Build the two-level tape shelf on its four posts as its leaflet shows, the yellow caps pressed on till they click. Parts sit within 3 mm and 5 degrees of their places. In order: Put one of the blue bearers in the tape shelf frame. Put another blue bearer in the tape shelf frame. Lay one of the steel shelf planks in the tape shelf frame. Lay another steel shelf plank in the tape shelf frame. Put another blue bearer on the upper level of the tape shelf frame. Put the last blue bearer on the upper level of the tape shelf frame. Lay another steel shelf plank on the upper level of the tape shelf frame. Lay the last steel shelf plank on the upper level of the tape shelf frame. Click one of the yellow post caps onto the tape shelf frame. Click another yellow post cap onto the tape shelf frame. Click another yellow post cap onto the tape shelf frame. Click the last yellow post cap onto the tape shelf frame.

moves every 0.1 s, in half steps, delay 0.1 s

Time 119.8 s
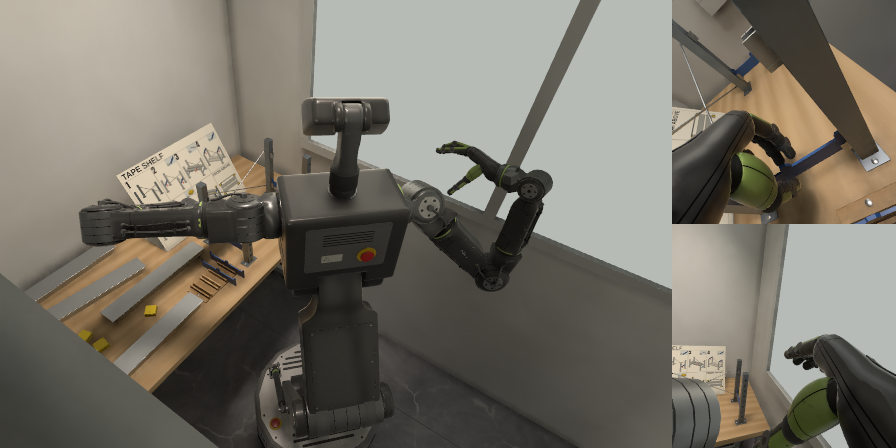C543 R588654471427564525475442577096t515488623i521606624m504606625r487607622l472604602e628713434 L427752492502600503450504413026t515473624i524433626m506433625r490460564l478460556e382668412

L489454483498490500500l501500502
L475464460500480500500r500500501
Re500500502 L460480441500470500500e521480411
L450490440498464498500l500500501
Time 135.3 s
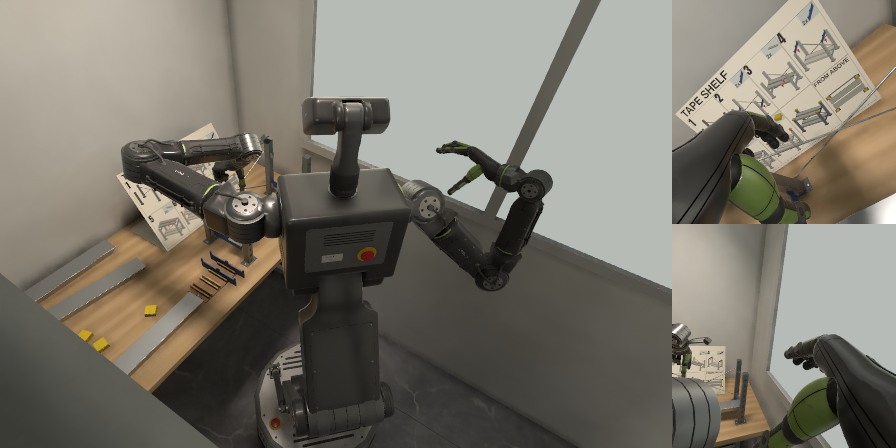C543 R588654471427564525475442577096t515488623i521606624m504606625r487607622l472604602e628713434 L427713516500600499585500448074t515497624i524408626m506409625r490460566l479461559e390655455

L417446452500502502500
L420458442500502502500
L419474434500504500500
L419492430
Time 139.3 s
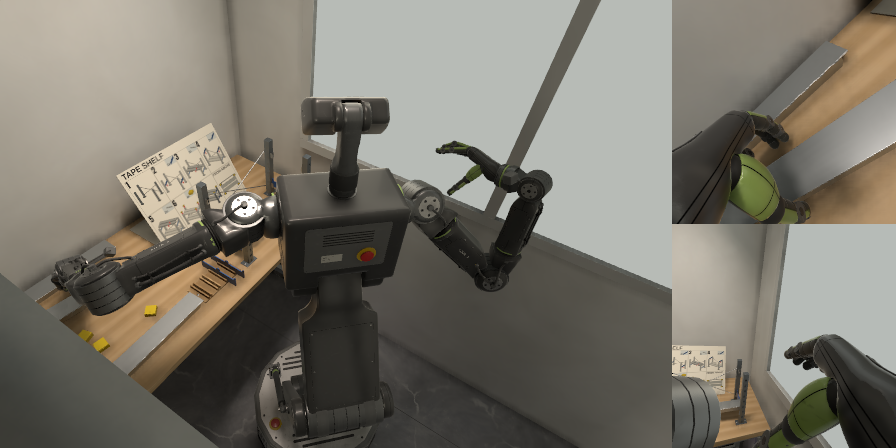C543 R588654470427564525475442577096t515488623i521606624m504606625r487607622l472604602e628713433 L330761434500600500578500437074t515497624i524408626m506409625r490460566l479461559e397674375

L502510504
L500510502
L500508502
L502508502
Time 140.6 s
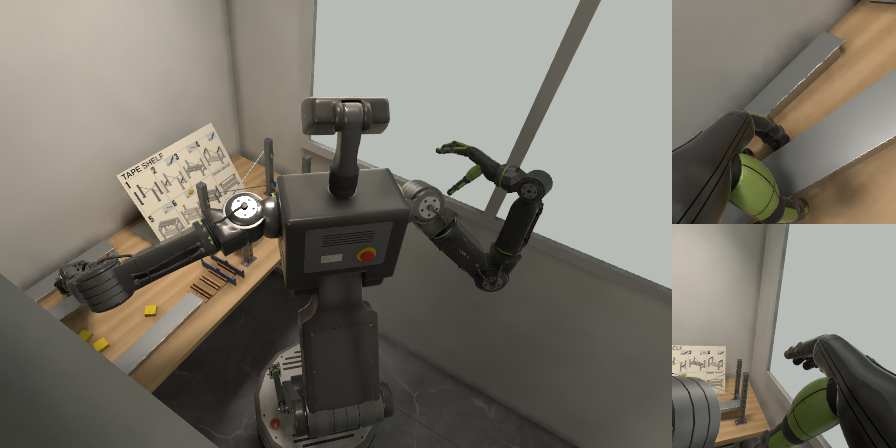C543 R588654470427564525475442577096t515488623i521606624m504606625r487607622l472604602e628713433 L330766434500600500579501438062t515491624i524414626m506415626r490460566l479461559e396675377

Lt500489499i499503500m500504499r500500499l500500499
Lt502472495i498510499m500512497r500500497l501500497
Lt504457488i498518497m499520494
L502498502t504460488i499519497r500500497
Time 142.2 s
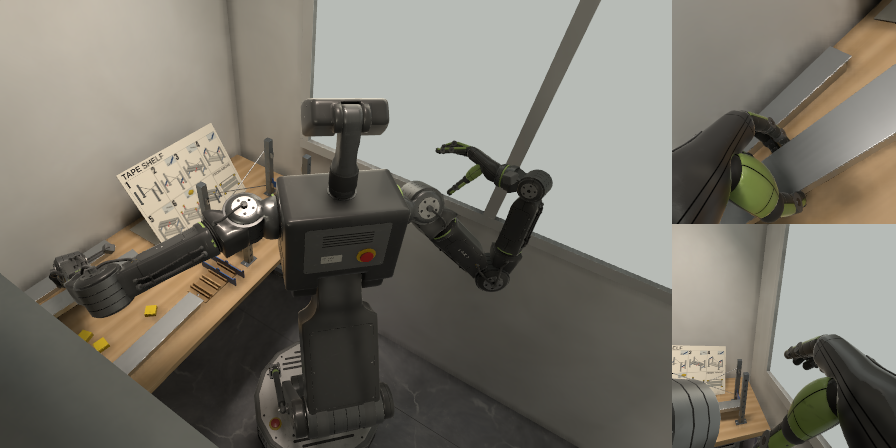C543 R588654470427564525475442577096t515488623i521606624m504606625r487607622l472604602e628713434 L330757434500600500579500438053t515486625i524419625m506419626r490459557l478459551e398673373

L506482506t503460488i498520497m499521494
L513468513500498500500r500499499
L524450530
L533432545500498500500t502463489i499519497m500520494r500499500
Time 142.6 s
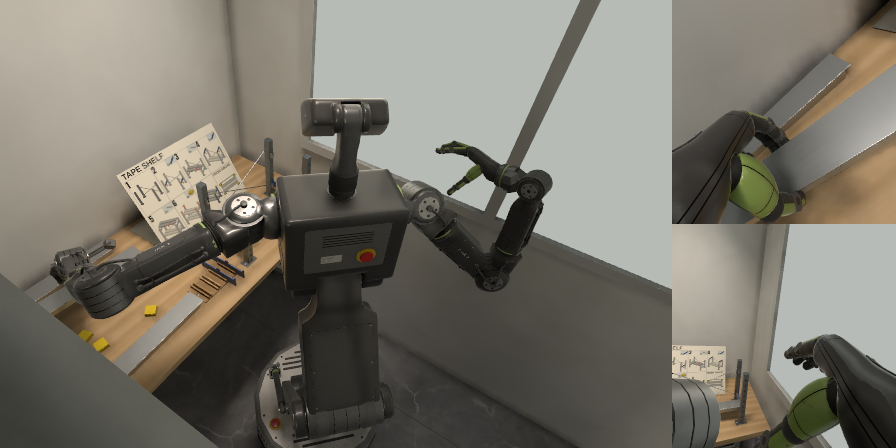C543 R588654470427564525475442577096t515488623i521606624m504606625r487607622l472604602e628713434 L332753436500600500579500439052t515486625i523419626m506419626r490458556l478458551e399672372

L540420553498496502500t502467491i499517497m500518495e509494489
L544414557t501470493i500515498m500516496e504496494
L546414558500498500500t501473494i500513498m500515496e500496500
L550418558498496500500t501475495i500512499m500514497
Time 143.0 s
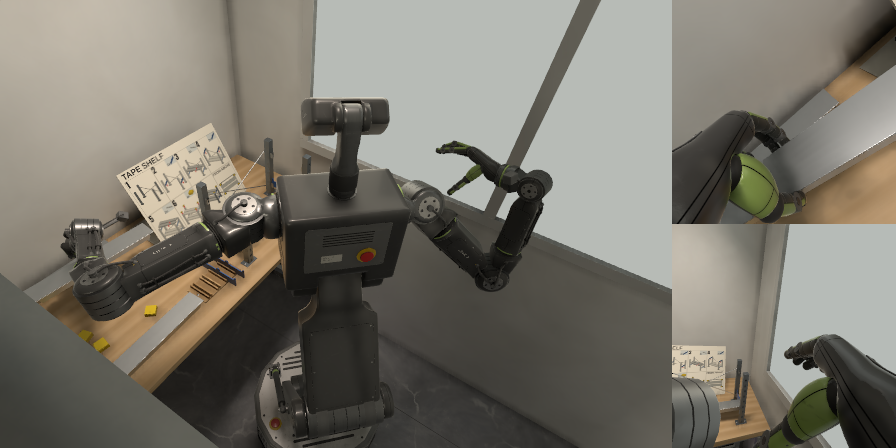C543 R588654470427564525475442577096t515488623i521606624m504606625r487607622l472604602e628713434 L342733448499600500580501440052t515486624i524419625m506419626r490457556l478458551e401670370

L552420560i499511499m500513497
L555422564500498500500t501476496
L557424565500498500500t501475495
L559428563498496500500t502471493i499514498m499516496e473498536
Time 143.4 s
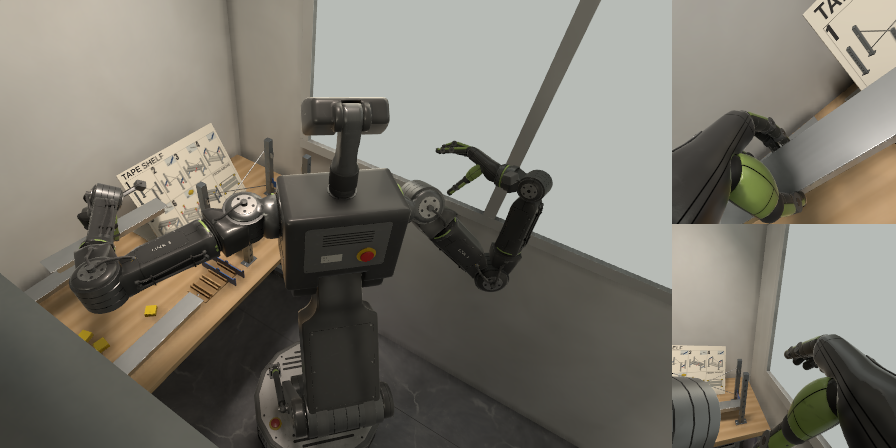C543 R588654470427564525475442577096t515488623i521606624m504606625r487607622l472604602e628713433 L352718460498600499582501442053t515486624i524419626m507419626r490457556l478458551e398669372

L559430565t502467492i499516498m499517496
L561430565498498500500t503463490i499518497m499519494
L567434565498498500500t503462489i498519497m499520494
L569440565500496500500
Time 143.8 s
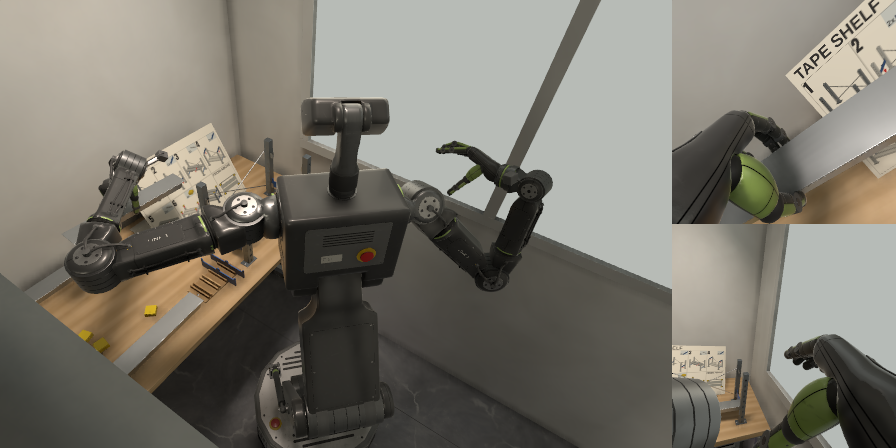C543 R588654470427564525475441577096t515488623i521606624m504606625r487607622l472604602e628713434 L366703473498600498583501444052t515486624i524419625m506419625r490457556l478458551e392667382

L575448564t503463490i498518497m500519495
L584456562498498500500t502465491i499517497m500518495
L590466559498498500500t502467492i499516498m500517496
L594476555t502470493i499514498m500516496
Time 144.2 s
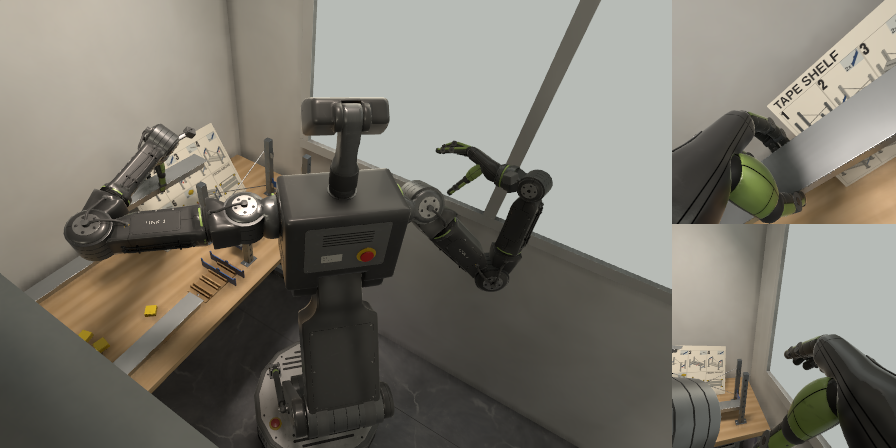C543 R588654470427564525475442577096t515488623i521606624m504606625r487607622l472604602e628713434 L383693486498600498584501446052t515486624i524419625m506419625r490457556l478458551e385662400

L599490550t502472494i499513498m500515496
L601500546t501474495i499512499m500514497e497474598
L601508542500498498500e504474603
L599516540t501475495i499511499m499513497e512476605
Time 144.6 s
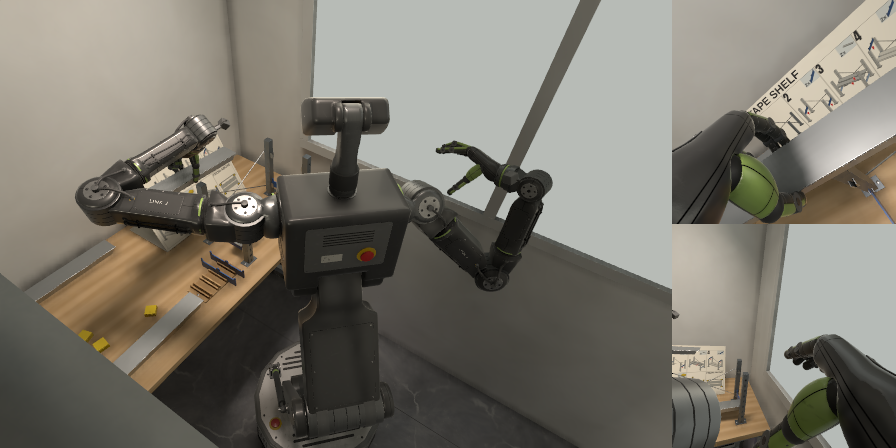C543 R588654471427564525475442577096t515488623i521606624m504606625r487607622l472604602e628713434 L408692498498600498585500447052t515486624i524419626m507419626r490457556l478458551e383656427

L597526537t502474495i499512499m499514497
L597534539t502470493i499514498m499516496e530478609
L591544541t503466491i499517497m500518495e540470605
L581550546t503464490m500519495e545478598
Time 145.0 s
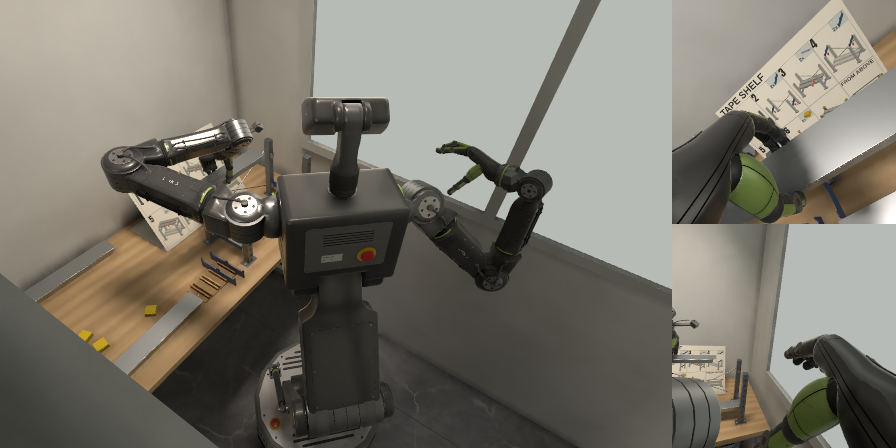C543 R588654471427564525475442577096t515488623i521606624m504606625r487607622l472604602e628713433 L427699505498600497585500447052t515486624i524419626m506419626r490457556l478458551e387653445

L566562551i499517497e549502592
L552572552e544524578
L532580555t502466491m499518495e538536561
L516588555500500500500t502468492i499515498m499517496e532542549
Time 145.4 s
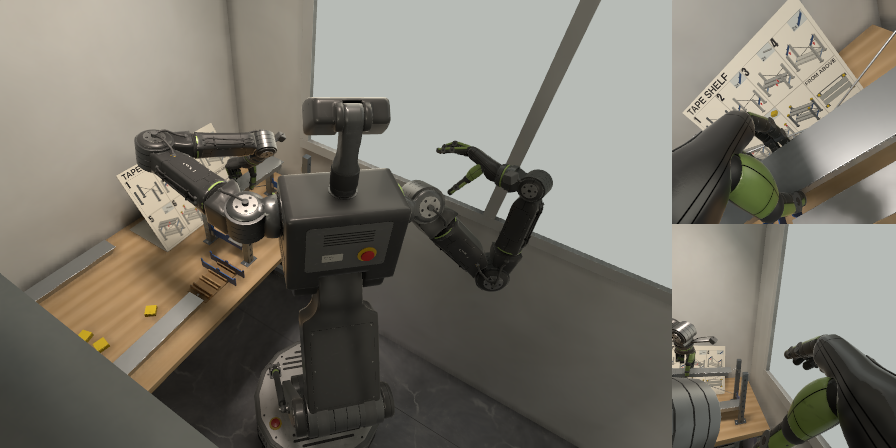C543 R588655471427564525475442577096t515488623i521606624m504606625r487607622l472604602e628713434 L441714517498600497585500447052t515486624i524419625m507419625r490457556l478458551e397652465

L504590554t502470493i499514498m499516496
L498588552t502472494i499513498m499515496
L497584546t502473494
L497576536t502474495i499512499m500514497
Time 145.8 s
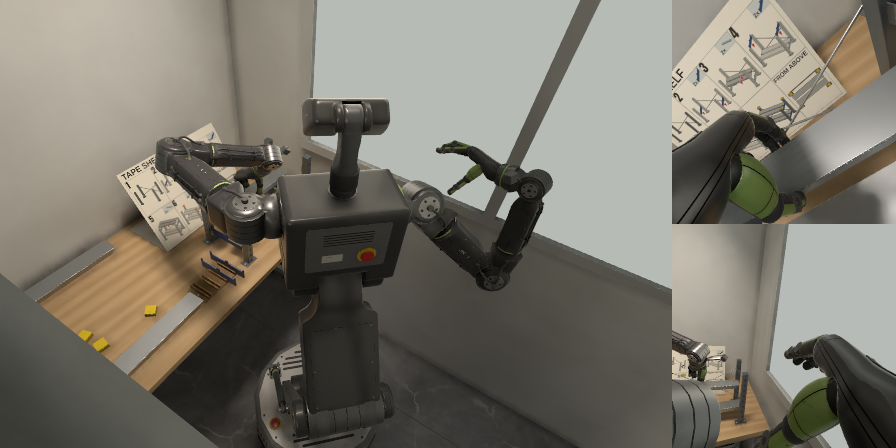C543 R588654471427564525475442577096t515488623i521606624m504606625r487607622l472604602e629713434 L442734529498600496585500448052t515486624i524419625m506419625r490457556l478458551e404662475

L496556520
L496532506t501473494
L496512498t501472494i499513498m499515496
Lt501470493i499514498m499516496
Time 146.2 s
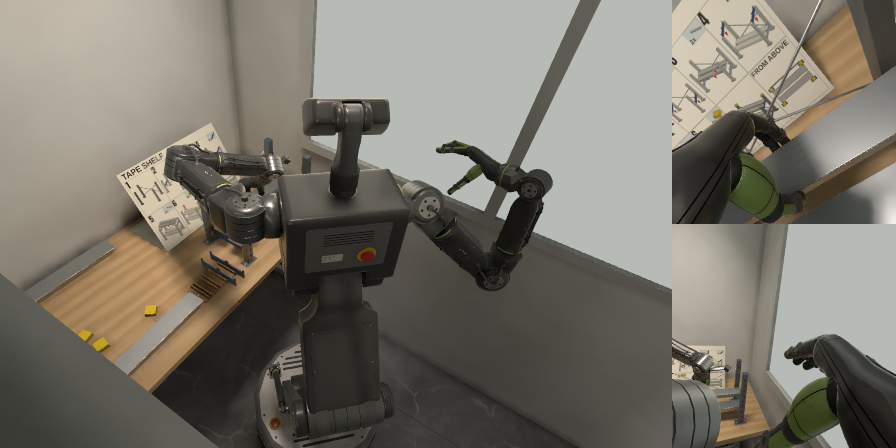C543 R588654471427564525475442577096t515488623i521606624m504606625r487607622l472604602e629713434 L442745533498600497585500448052t515486624i524419626m507419626r490457556l478458551e408670478

Lt502467492i499516498m499518496
Lt502466491m500518495
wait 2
L496496498
L496496496t502468493m499517496
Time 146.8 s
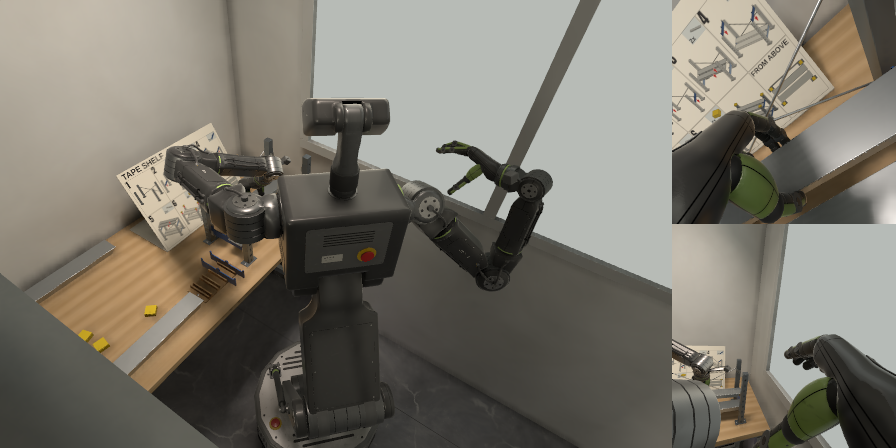C543 R588654471427564525475442577096t515488623i521606624m504606625r487607622l472604602e629713434 L442745533498600497585500448052t515486624i524419626m507419626r490457556l478458551e407671478

Lt502469493i498515498
Lt502470493i498514498m499516496
Lt502472494i499513498m499515496
Lt502473494
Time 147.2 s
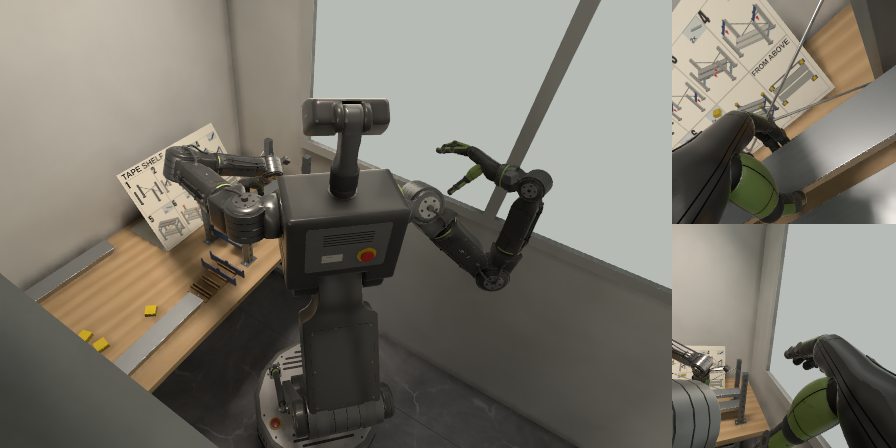C543 R588654471427564525475442577096t515488623i521606624m504606625r487607622l472604602e629713434 L442745533498600497585500448052t515486624i524419626m506419626r490457556l478458551e407671477

L496500498500498500500
L496502496502496498500
L496506496t501471494
L496508498
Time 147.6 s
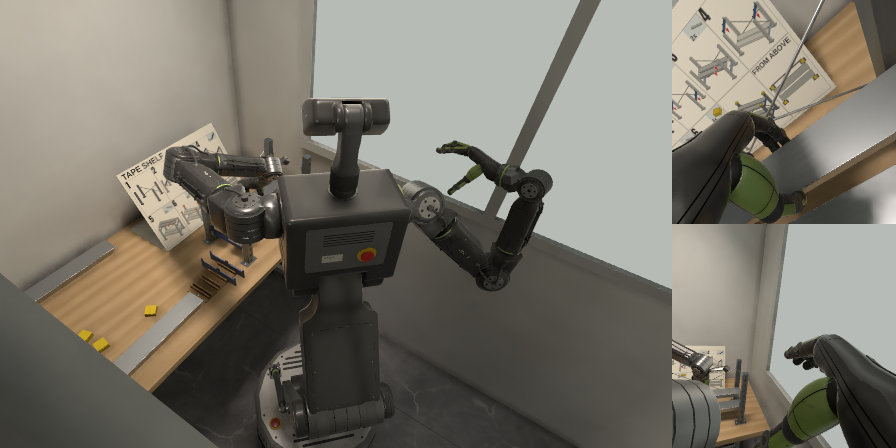C543 R588654471427564525475442577096t515488623i521606624m504606625r487607622l472604602e629713434 L442746533498600497586500449052t516486624i524419625m506419625r490457556l478458551e407671477

L498508500502500500500
L500508498
L500508498t502470493i499514498m500516496
L498508498
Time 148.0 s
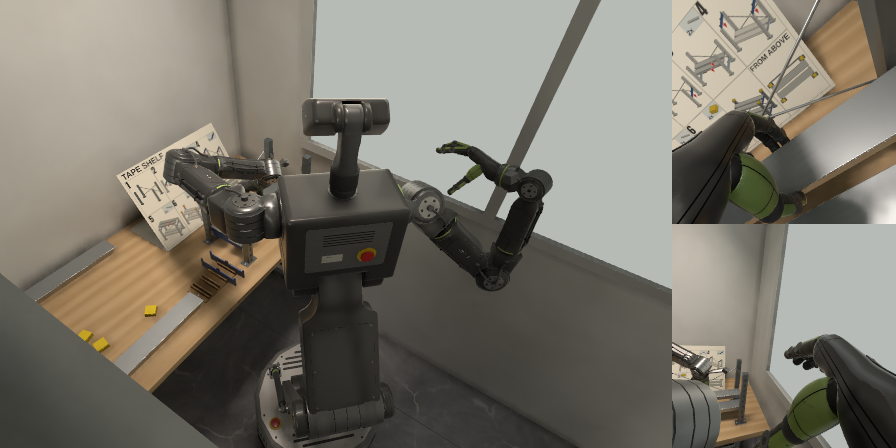C543 R588654471427564525475442577096t515488623i521606624m504606625r487607622l472604602e629713434 L441748533499600498586500449052t515486624i524419625m506419625r490457556l478458551e407673477

L498508498t502469493
L498508498t502468493
L498508498
L500508498
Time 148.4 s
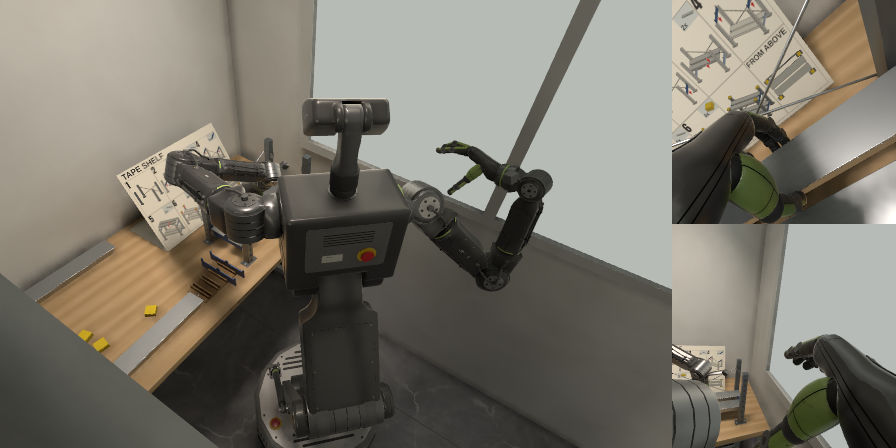C543 R588654471427564525475442577096t515488623i521606624m504606625r487607622l472604602e629713434 L441751533499600498586500449052t515486624i524419625m507419625r490457556l478458551e407674477

L500506498
L500502498
hold
hold
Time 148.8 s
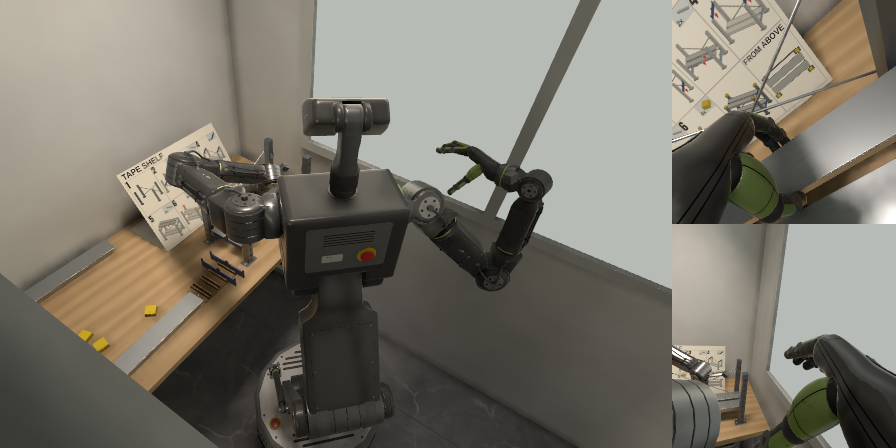C543 R588654471427564525475442577096t515488623i521606624m504606625r487607622l472604602e629713434 L441752533499600498586500449052t515486624i524419625m507419625r490457556l478458551e408675477

L498498500t502476496i499511499m499513497
Lt500492499i500504500m500504499
Lt500501500i500499500m500499500
Lt500503500i500497500m500497500
Lt500503500i500496500m500496500
hold
L498498498t500502500i500499500m500499500
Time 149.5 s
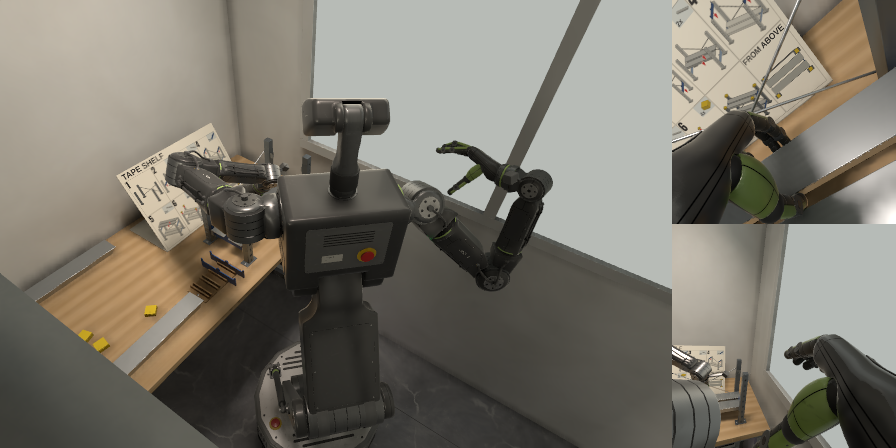C543 R588654471427564525475442577096t515488623i521606624m504606625r487607622l472604602e629713434 L441752533499600498586500449058t515489624i524416625m506416625r490457556l478458551e408675477

Li500502500m500502500
L498498498t500503500m500502500
L495494492
L491488485
L488484479
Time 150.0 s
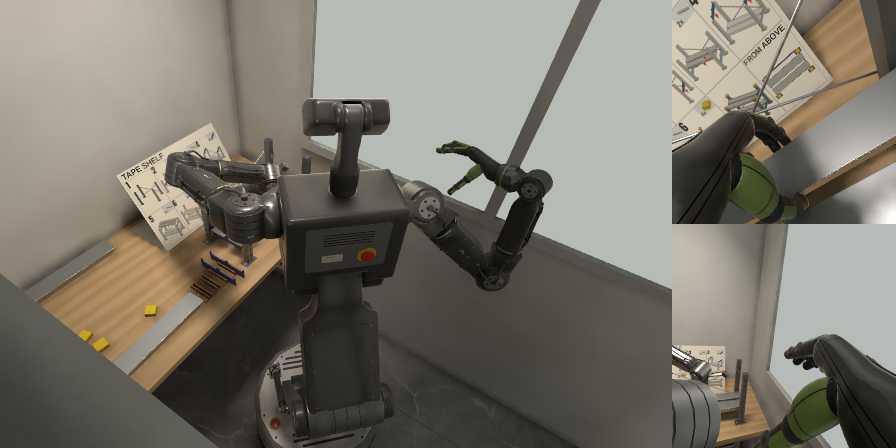C543 R588654471427564525475442577096t515488623i521606624m504606625r487607622l472604602e629713434 L441752532499600498586500449059t516490625i524417626m507416625r490457556l478458551e407675477

L486480475
L488474471
L492468469r500502503l500501503
L498470472t500499500r500503504
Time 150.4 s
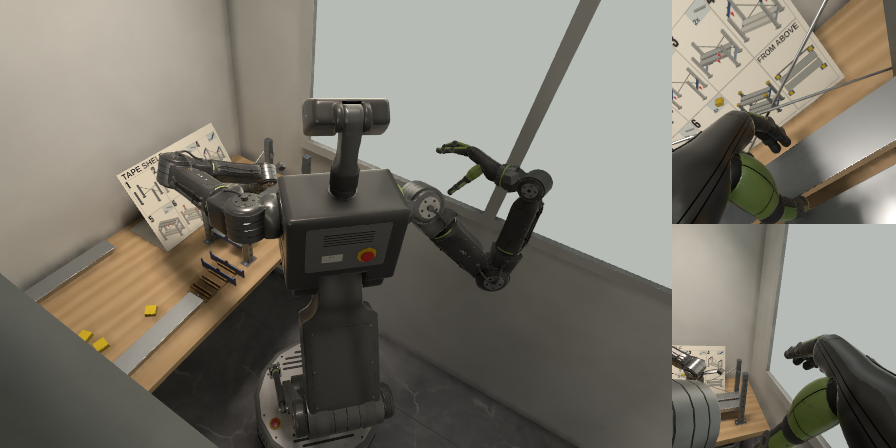C543 R588654471427564525475442577096t515488623i521606624m504606625r487607622l472604602e629713434 L438748527499600499586500449060t515492624i524417626m507416625r490457556l478458551e403673473

L502478478t500498500r500502506l501502506
L501488490
L498496498l500500503
Lr500500502l500500502
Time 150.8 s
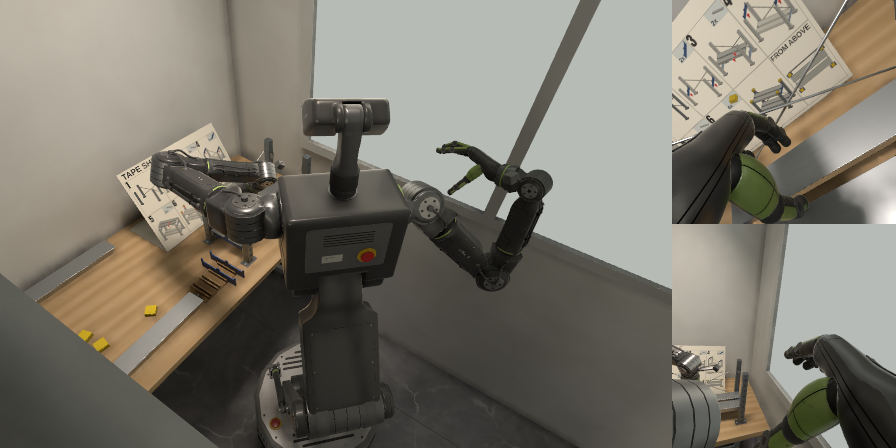C543 R588654471427564525475442577096t515488623i521606624m504606625r487607622l472604602e629713434 L438743523499600499586501449059t515491624i524417626m507416625r490460562l479461556e400671470

Lr500500502l500500502
Lr500500502
Lr500500502
L500496498500502500500t500488500i499512500m500512500r500500502l501500501
L498492496500506500500
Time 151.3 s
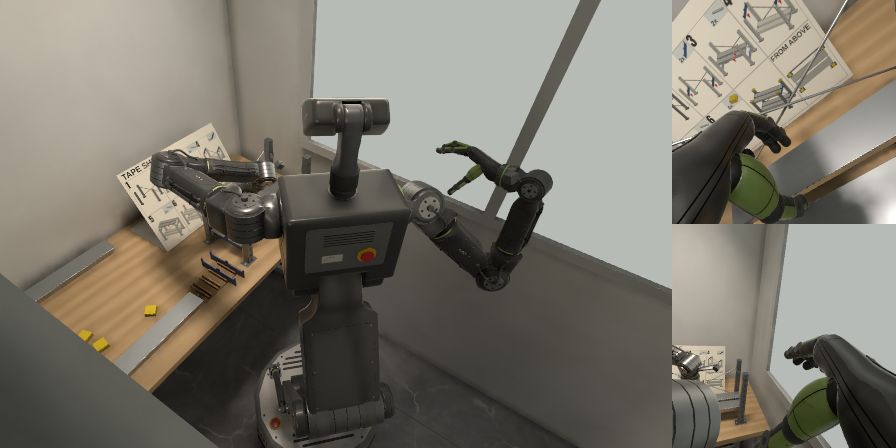C543 R588654471427564525475442577096t515488623i521606624m504606625r487607622l472604602e629713434 L438743523499600498586500449059t515490624i524417626m507416625r490460565l478461559e400670470

L496486496500512500500t500489500i500512500m500512500e489482489
L494476498500520498500t500490500i500513500m500513500
L494468500500528498500t500490500i500506500m500506500
L492466497500534500500t500491500i500507500m500506500
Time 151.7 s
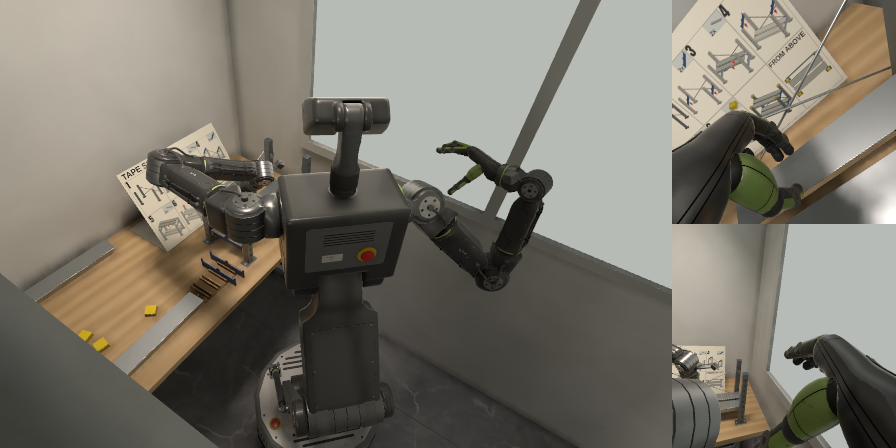C543 R588654471427564525475442577096t515488623i521606624m504606625r487607622l472604602e628713434 L438739522499600499579500439027t515476625i524434626m507434626r490460566l479461560e397666466

L494466496500534500500t500496500m500503500
L494472494500534500500t500497499i500504499m500504499
L497478490500536498500t501488496i499507498m499508497r500500498l500500498
L497482486500536498500t499499500i500500499m500501500r500501500l500501500
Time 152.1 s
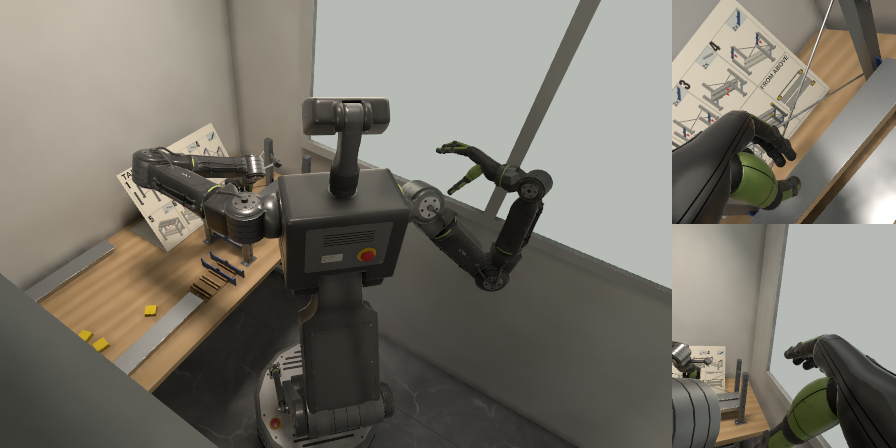C543 R588654471427564525475442577096t515488623i521606624m504606625r487607622l472604602e628713434 L437733522498600499563500423016t516469625i524438626m507438626r490460566l479461560e393663460

L497486484500534498500i500498501m500498501r500500501e479486456
L497490482500534500500r500500501l500500501e479486456
L500492480502536500500
L502494478500536498500t500501500
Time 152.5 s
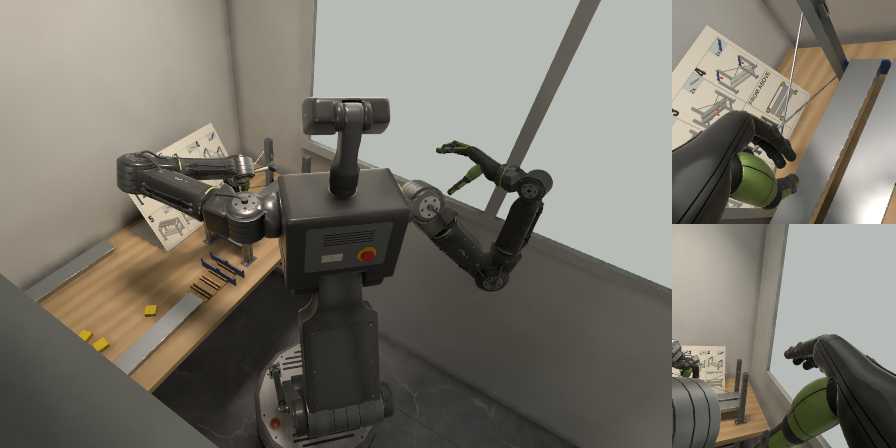C543 R588654471427564525475442577096t515488623i521606624m504606625r487607622l472604602e628713433 L436730518499600499540500408014t515467624i524438626m506438625r490460566l479461560e388660451

L500496478500534498500
L500496478500534498500
L500498476500536498500
L500498476500536498500
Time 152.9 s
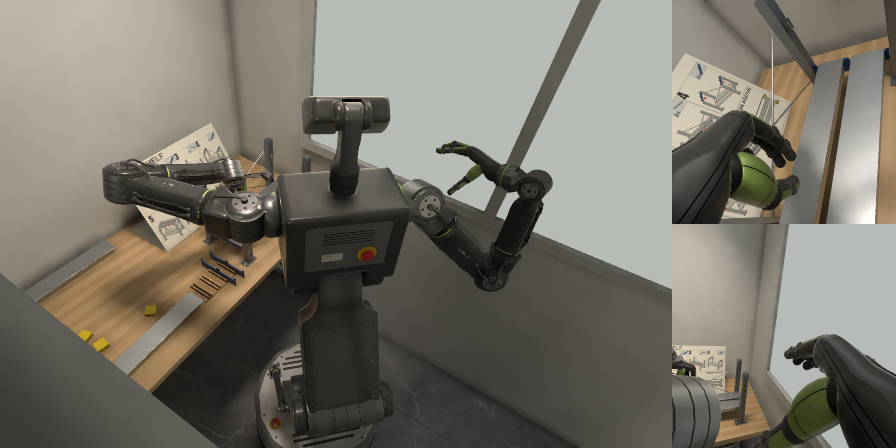C543 R588654471427564525475442577096t515488623i521606624m504606625r487607622l472604602e628713433 L437729514499600500514500401015t515468624i524438626m506438626r490460566l479461560e385660440

L500500474500534500500
L500504472500534500500
L496506470500536498500
L494506467500536498500
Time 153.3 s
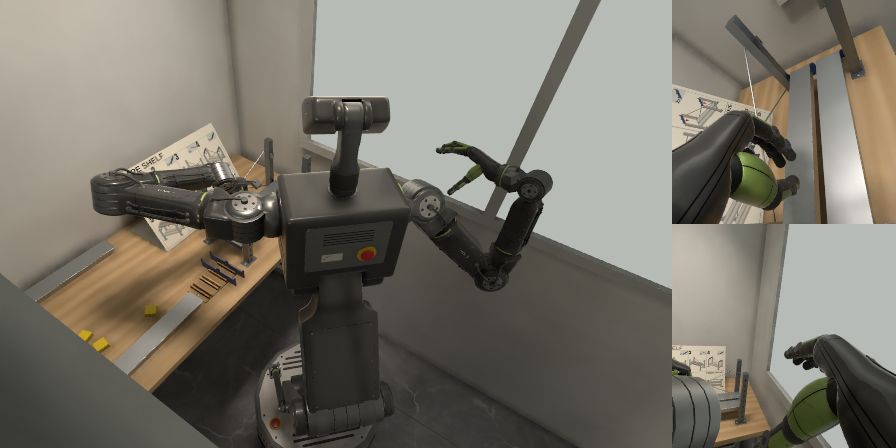C543 R588654471427564525475442577096t515488623i521606624m504606625r487607622l472604602e628713433 L437730508499600500487500401015t515468624i524438626m506438626r490460566l479461560e383660430

L491510461500534500500
L488516453500534500500
L478526440500532498500
L467540427500524498500
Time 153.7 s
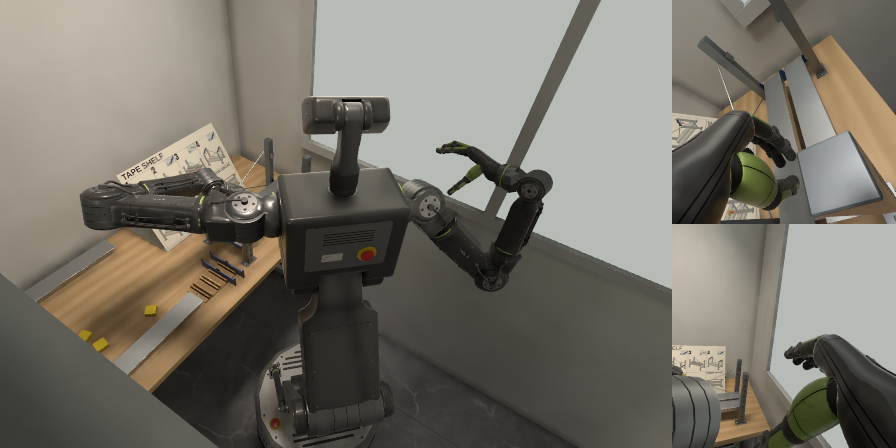C543 R588654471427564525475442577096t515488623i521606624m504606625r487607622l472604602e628713433 L435732499500600501461500408015t515468624i524438626m506438626r490460566l479461560e382662418

L460548421500516500500
L460548419
L466544413498504500500
L477534408
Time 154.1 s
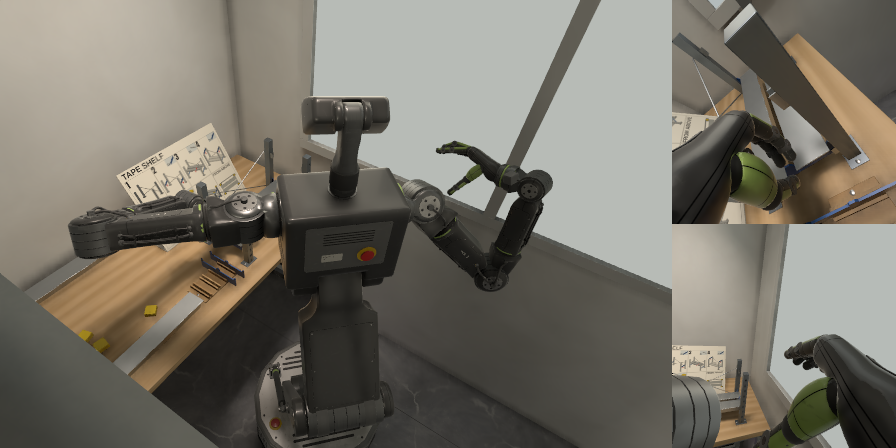C543 R588654470427564525475442577096t515488623i521606624m504606625r487607622l472604602e628713433 L426743480501600501450501414015t515468624i524438626m506438626r490460566l479461560e386665394

L489530413
L498534426
L502534452
L500530480e493492508
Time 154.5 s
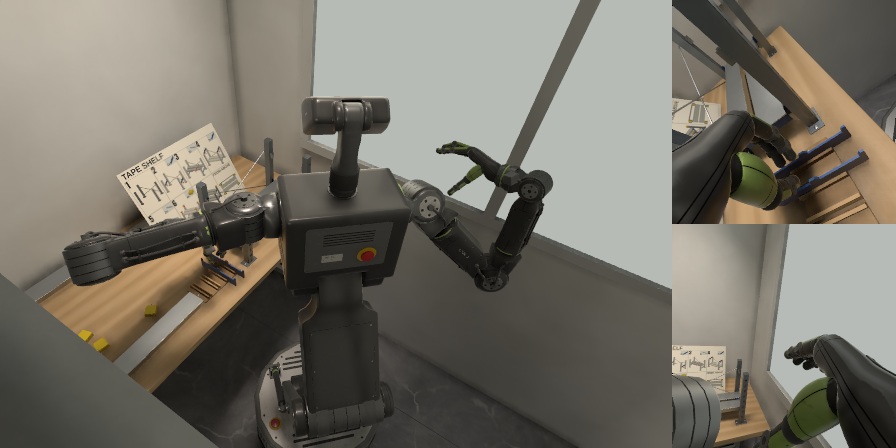C543 R588654470427564525475441577096t515488623i521606624m504606625r487607622l472604602e628713433 L424750463501600501449501414015t515468624i524438626m506438626r490460566l479461560e392663382

L498522498e489494517
L500510502e493498510
Le498500502
hold
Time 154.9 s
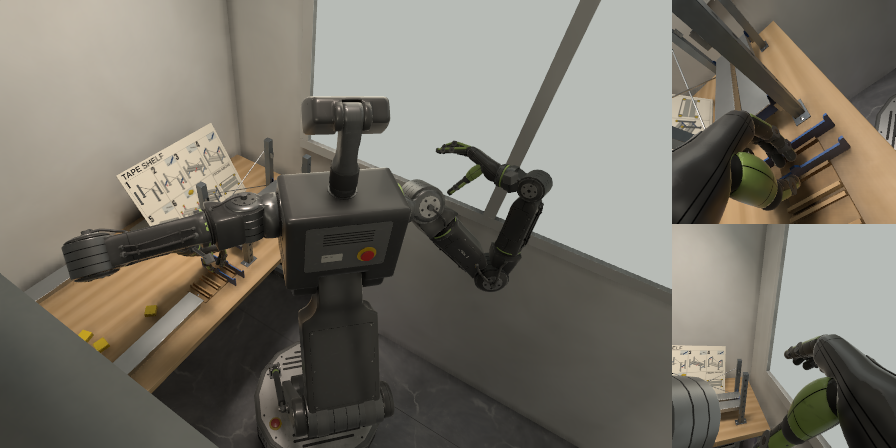C543 R588654471427564525475442577096t515488623i521606624m504606625r487607622l472604602e628713433 L424755460501600500449501414015t515468624i524438626m506438626r490460566l479461560e391662384

hold
hold
L500500504
L500500506
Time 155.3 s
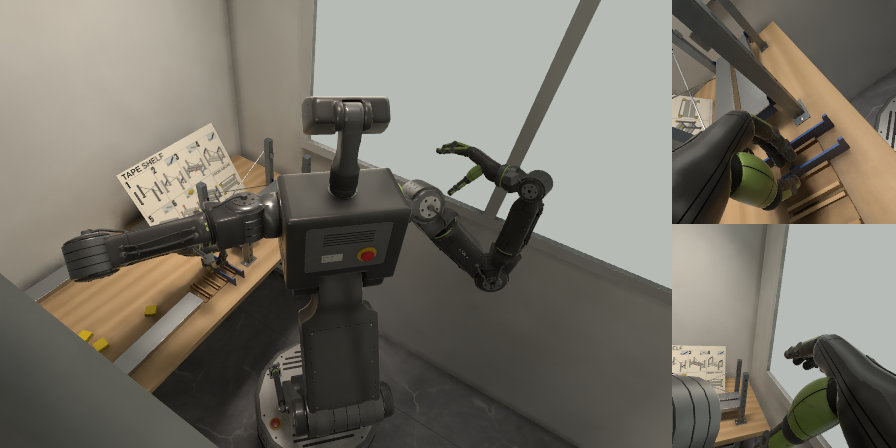C543 R588654470427564525475441577096t515488623i521606624m504606625r487607622l472604602e628713433 L424755460501600500449500414015t515468624i524438626m506438626r490460566l479461560e391662384

L500500506
hold
hold
hold
L500504502
